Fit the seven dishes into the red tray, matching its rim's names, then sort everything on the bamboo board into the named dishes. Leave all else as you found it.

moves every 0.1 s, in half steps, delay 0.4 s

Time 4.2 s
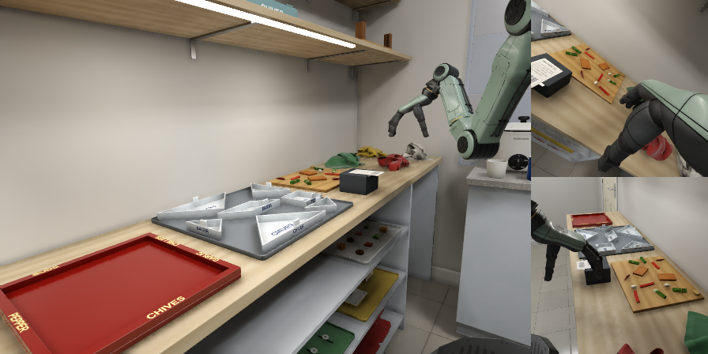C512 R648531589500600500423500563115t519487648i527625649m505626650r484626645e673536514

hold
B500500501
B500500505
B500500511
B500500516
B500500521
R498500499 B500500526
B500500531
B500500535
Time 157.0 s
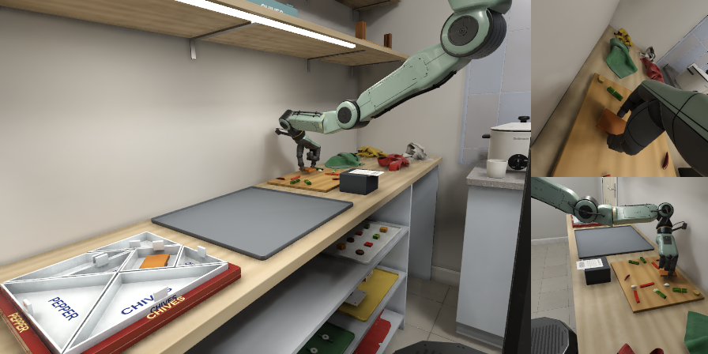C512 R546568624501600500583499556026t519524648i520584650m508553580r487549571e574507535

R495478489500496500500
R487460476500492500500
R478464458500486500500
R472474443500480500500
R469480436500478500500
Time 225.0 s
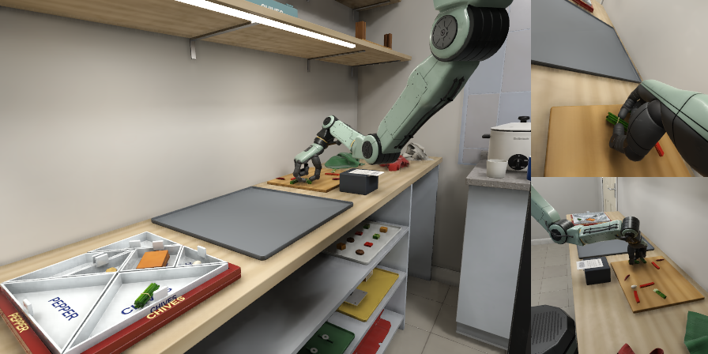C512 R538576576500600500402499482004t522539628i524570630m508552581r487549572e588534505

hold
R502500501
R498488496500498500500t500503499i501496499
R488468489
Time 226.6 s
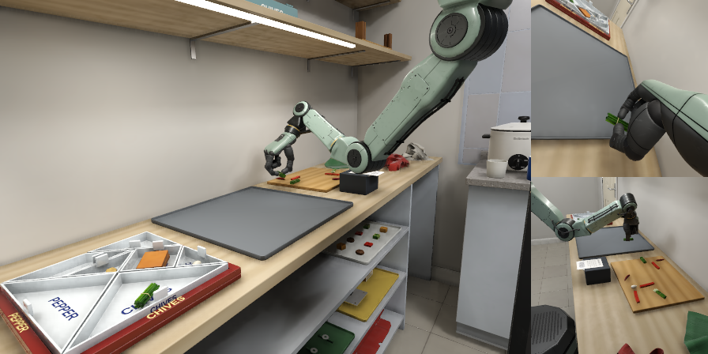C512 R507562548499600504408501460003t522539629i525570631m508553579r487550570e572539493

R415500406502480504500
R420498402502480504500
R424498400502478504500
R429500396502478504500
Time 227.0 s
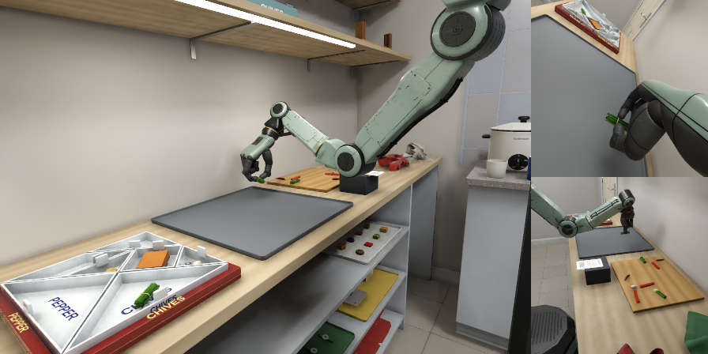C512 R484562526497600506416501445003t522539629i525570631m508553579r487550570e561539485

R434500392501478506500
R438500390501478506500
R442498388502478504500t501503499i501496497
R447500384502478504500
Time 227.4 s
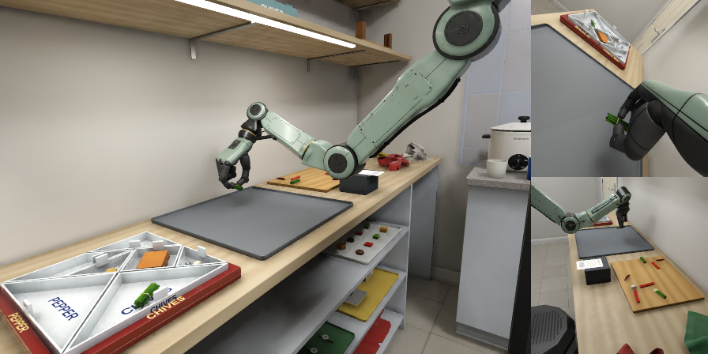C512 R466562504494600507426501432003t522539629i525570631m508553579r487550570e551538476

R454500382501478506500
R461500382499478504500
R466500378500478503500
R472500377502478504500
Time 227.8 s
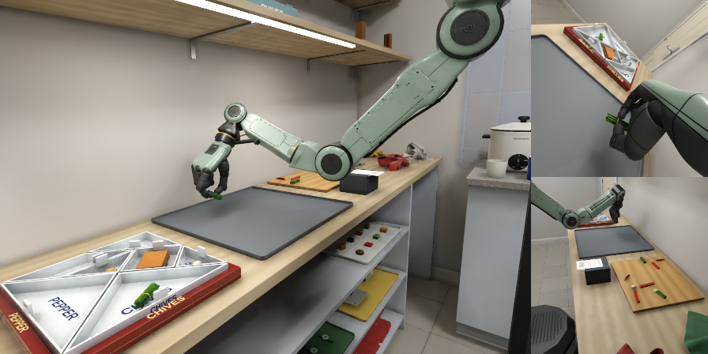C512 R453562482491599508437501422003t522539629i525570631m508553579r487550570e543536466

R477498376501478506500
R483498375499478504500
R486498375499478504500
R488500374499478504500
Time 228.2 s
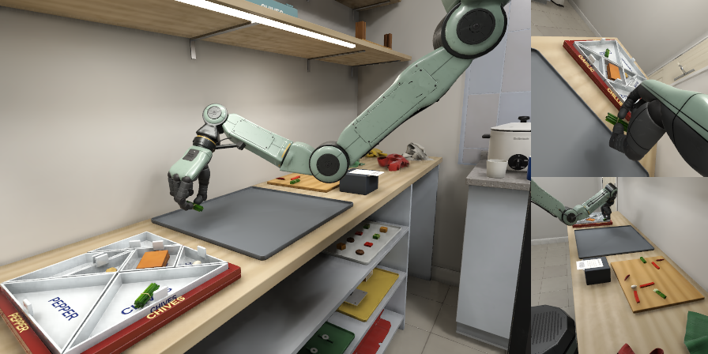C512 R442562452487599507453501412003t523539629i525569630m508553579r487550570e537534455

R491500374499478504500
R493500375499478504500
R493500375499478504500
R493500375499480504500
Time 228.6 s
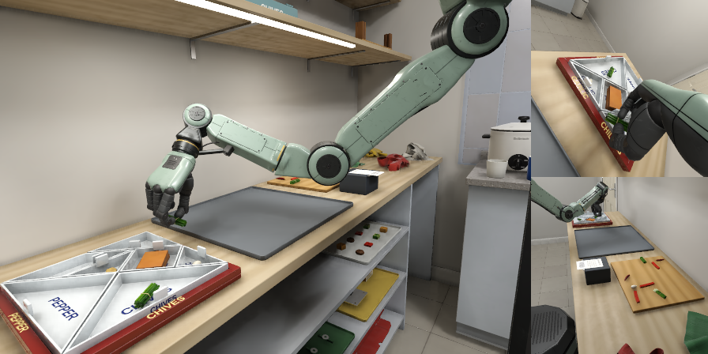C512 R438562424483598506469501405003t523539629i525569630m508553579r487550570e533533443

R492498377499480504500
R491500378499478504500
R492508397499482504500
R495524428498488503500
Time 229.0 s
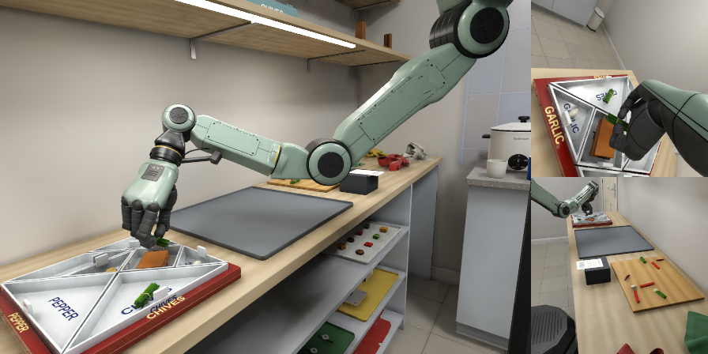C512 R436562400480598504484501401003t523539629i525569630m508553579r487550570e529529430

R496542460498492503500
R499554487
R500550500
R500540503
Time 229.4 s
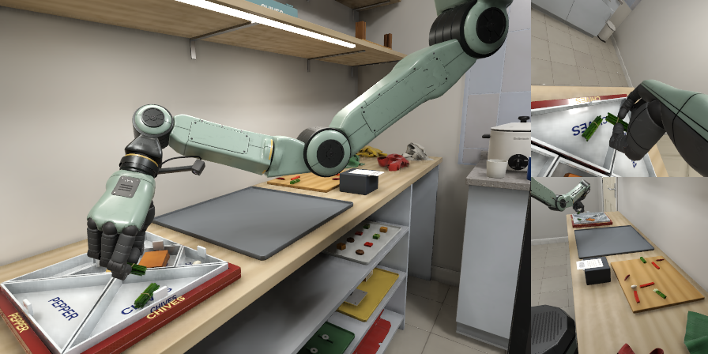C512 R434563370477597501501501400003t523539629i525569630m508553579r487550570e525521417

R499524502
R500510500
R502502501
R502502501
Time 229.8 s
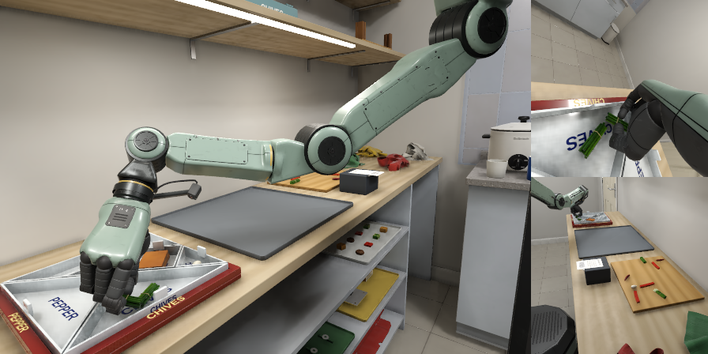C512 R434573364476597499505500400003t523539629i525569630m508553579r487550570e524520415

hold
Rt500502499i500498499
R500498500t500501500i500499500
Rt500499500i500501500
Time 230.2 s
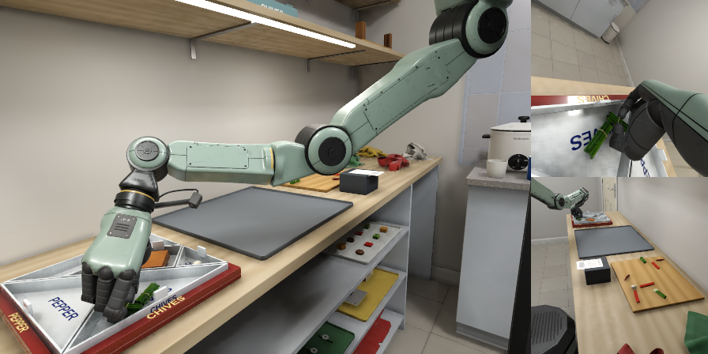C512 R433576364476597499505500400003t523539629i525569630m508553579r487550570e525521415

R500498500
R500484500t500498500i500501500
R500460500t500498500i500502500
R500444507500502500500t500495500i499505500m500500501
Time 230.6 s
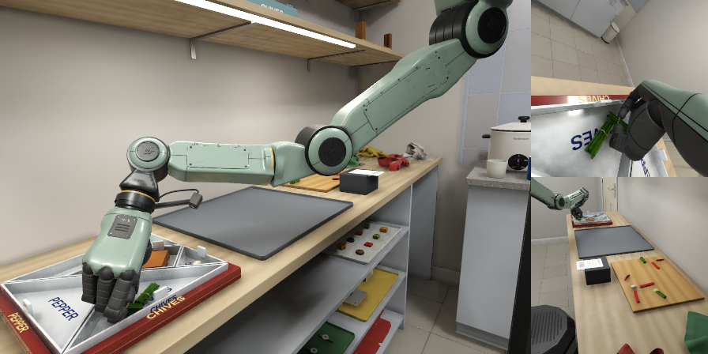C512 R434576364476597499504500400004t523539629i525570631m508553579r487550570e525521415

R501440523500506497500t500494501i499508500m500499505r500499504
R501454550501514496500t500497500i499507500m500500507r500499506
R502478584499522494500i499504500m500500507r500499507
R502496612500528493500m500500506r500499505
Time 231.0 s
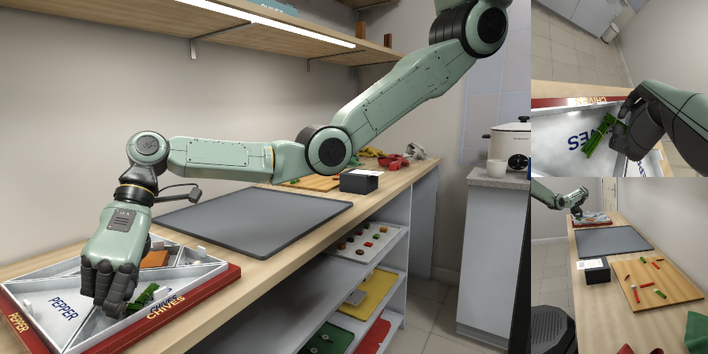C512 R433572364476597499504500400006t523537629i525571631m508553579r487550570e525521415

R503500624500532493500
R502500626499534492500r500500502
R503500627499534492500m500500501
R503500627499534492500
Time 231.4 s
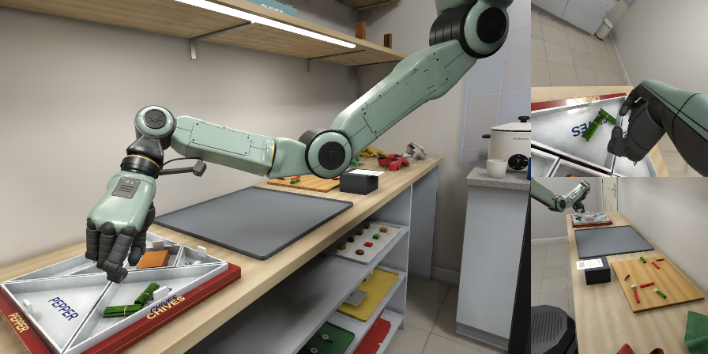C512 R434563375478597501494500400014t523533629i524579631m508553585r487549576e526524420

R503502627499534492500
R502500632497536493500
R505500631497536493500
R509500629497534493500
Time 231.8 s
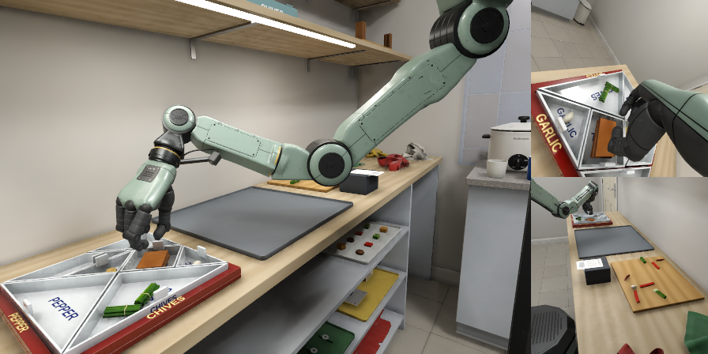C512 R435562403484599505469499405014t523533629i523579631m508553589r487548579e530531433

R512500629497534493500
R519500626496534495500
R524500625496534495500
R531500625496536495500
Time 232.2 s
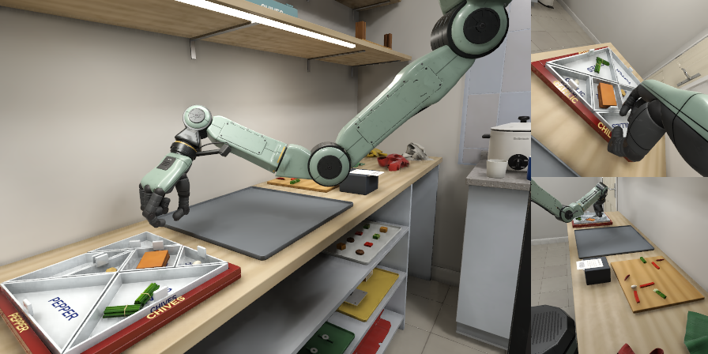C512 R436563432491599505444499417014t523533629i523579631m508553589r487549580e534534445

R537500624496536495500
R541500622496536495500
R547500621493536495500
R553500619493534495500
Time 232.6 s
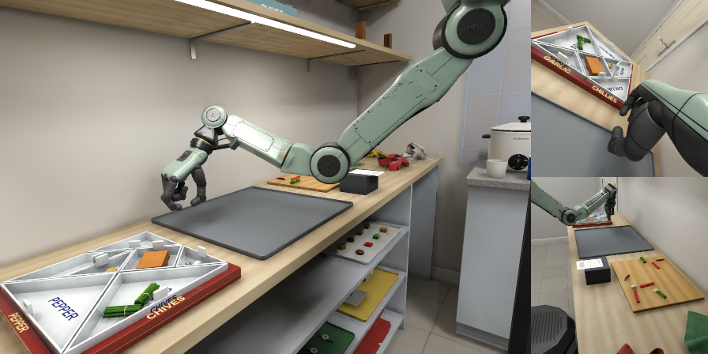C512 R440563460496600503425499434014t523533629i523579631m508553589r487549580e538535457

R558500615495534497500
R564500611494534498500
R569500610494534498500
R573500608494534498500
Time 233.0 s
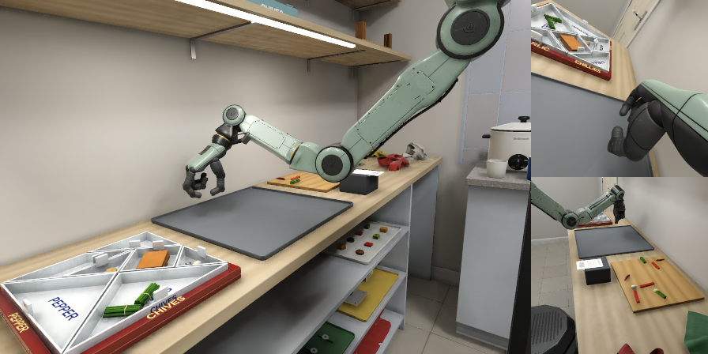C512 R449563488500600499409500458014t523533629i523579631m508553589r487549580e545537468

R576500603494534498500
R582500599494534498500
R586500597494532498500
R588500597496532499500
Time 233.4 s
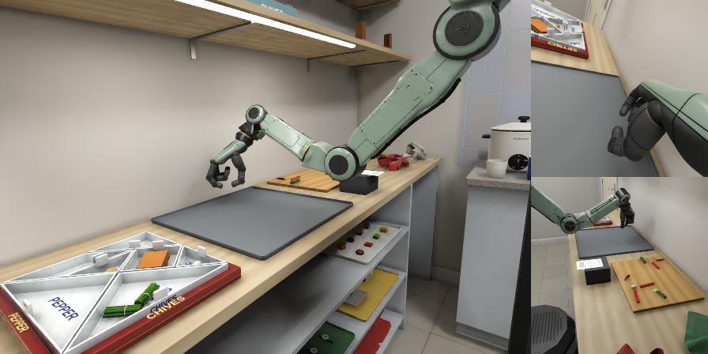C512 R464563513501600493401499483014t523533629i523579631m508553589r487549580e554539477

R589500595494532501500
R589500595493532500500
R588502594494532501500
R588504594494532501500
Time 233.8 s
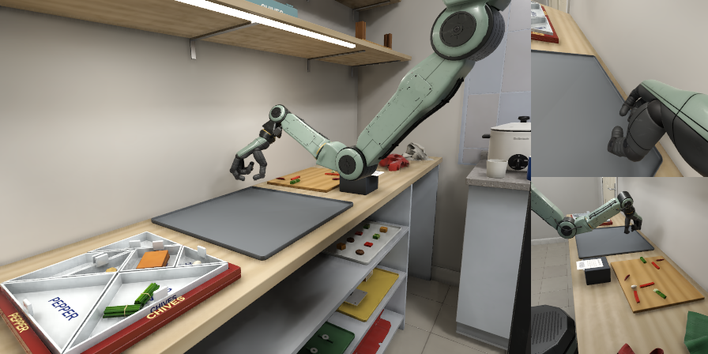C512 R482563535499599487400500509014t523533629i523579631m508553589r487549580e564541485

R589508592494532501500
R587516591496532502500
R584532586496530502500
R565542568496524502500
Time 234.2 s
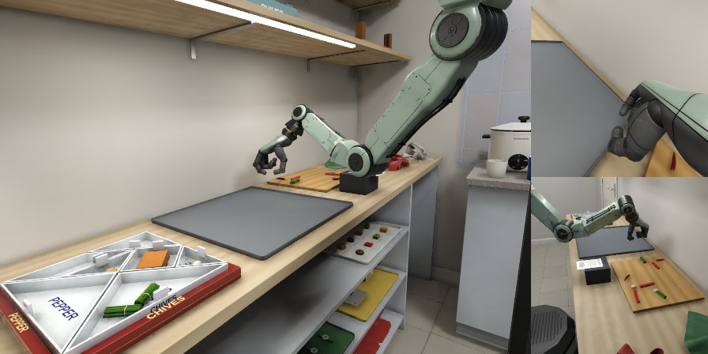C512 R501563556494598483406500534014t523533629i523579631m508553589r487549580e574541492

R538546539499514502500
R517538517503506500500
hold
hold
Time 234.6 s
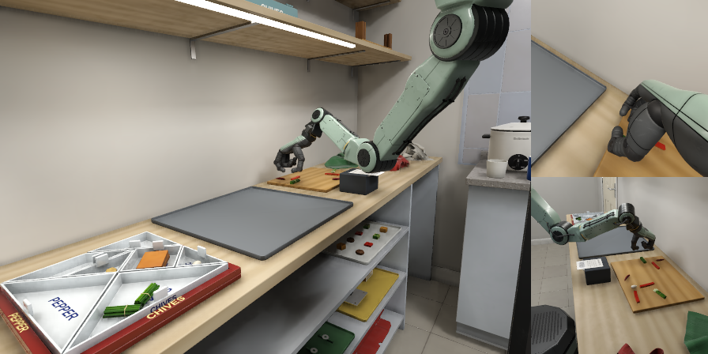C512 R520567576487597480417500555014t523533629i523579631m508553589r487549580e584539498

R498500499
hold
R497506500500502500500t500498500i500502500
R497516500
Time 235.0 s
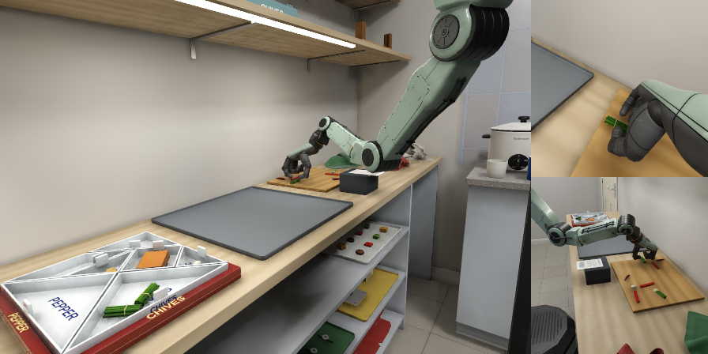C512 R526574582485597480421500561014t523533629i523579631m508553589r487549580e587540499

R498524499
R498524499
R500518500
R500508500
